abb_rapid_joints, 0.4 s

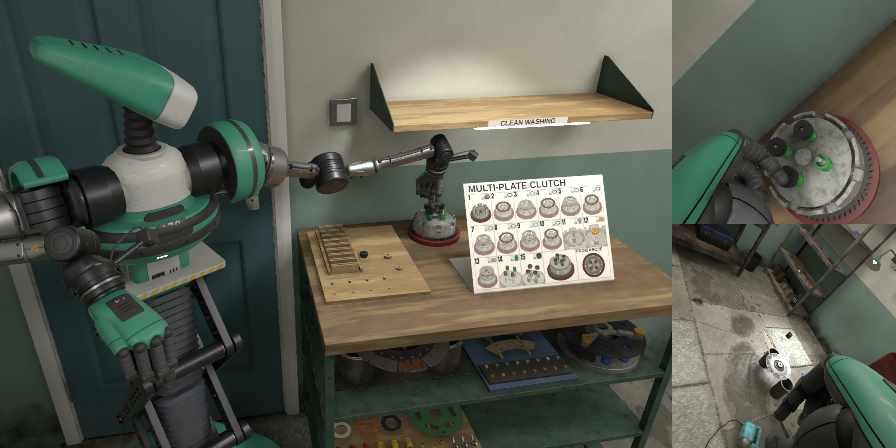R joints 112 71 -98 124 69 -63 48, 485 -202 278, 13 2 -99, 97 21 13, 5, tips 15 32 125, 16 61 126, 7 43 74, -10 40 66, -21 39 59. L joints 2 66 45 50 17 -101 83, 167 825 127, 16 -12 -98, 80 -57 20, 26, tips 14 -18 124, 15 -75 125, 7 -44 74, -10 -40 66, -22 -39 60. Torso joints 314. Base. Camera 1076 -389 801, -67 59 -44, 66 75 0
T_ROB_R: MoveAbsJ [112.4,71.0,-97.5,124.5,69.1,-62.7,47.6], vmax, fine, tool0;
T_ROB_R: g_MoveTo 4.6;
T_ROB_R: Set_thumb [14.9,32.4,124.6];
T_ROB_R: Set_index [15.6,61.1,125.7];
T_ROB_R: Set_middle [6.5,43.1,73.6];
T_ROB_R: Set_ring [-10.1,40.1,66.1];
T_ROB_R: Set_little [-21.2,39.1,59.4];
T_ROB_L: MoveAbsJ [2.1,66.1,45.2,50.0,16.6,-101.5,82.7], vmax, fine, tool0;
T_ROB_L: g_MoveTo 26.1;
T_ROB_L: Set_thumb [14.5,-18.1,124.2];
T_ROB_L: Set_index [15.2,-74.8,125.0];
T_ROB_L: Set_middle [6.6,-43.7,74.0];
T_ROB_L: Set_ring [-9.7,-40.0,65.9];
T_ROB_L: Set_little [-21.7,-38.9,60.1];
Set_torso [314.2];
Set_base [0.0,0.0,0.0];

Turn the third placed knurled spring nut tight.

T_ROB_R: MoveAbsJ [112.4,71.0,-97.5,124.5,69.1,-62.7,47.7], vmax, fine, tool0;
T_ROB_R: g_MoveTo 5.1;
T_ROB_R: Set_thumb [14.8,32.5,124.6];
T_ROB_R: Set_index [16.3,61.3,125.8];
T_ROB_R: Set_middle [6.5,43.1,73.7];
T_ROB_R: Set_ring [-10.1,40.1,65.9];
T_ROB_R: Set_little [-21.0,39.1,59.4];
T_ROB_L: MoveAbsJ [-2.9,61.8,51.1,55.9,14.8,-102.9,82.7], vmax, fine, tool0;
T_ROB_L: g_MoveTo 26.2;
T_ROB_L: Set_index [15.3,-75.2,125.0];
T_ROB_L: Set_middle [6.6,-43.6,73.5];
T_ROB_L: Set_ring [-9.8,-40.4,65.4];
T_ROB_L: Set_little [-21.5,-38.8,60.1];
Set_base [-0.1,0.3,0.0];
